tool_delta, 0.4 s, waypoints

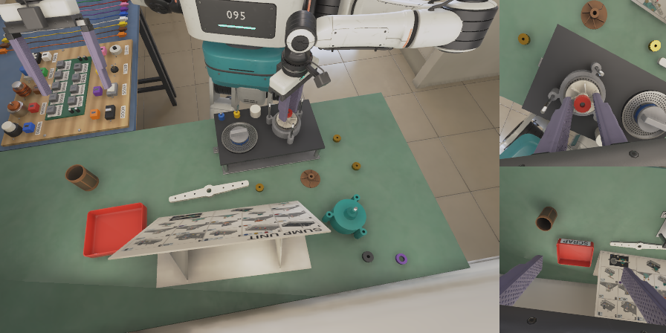R -414 448 434, 5 88 -48, 99 0 12, 128. L 90 622 483, 0 100 0, -71 0 -71, 34. Base. Camera 1572, -3 90 44, 100 3 0

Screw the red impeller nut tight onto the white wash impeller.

R500500500 L500500500500500495480 B500500500
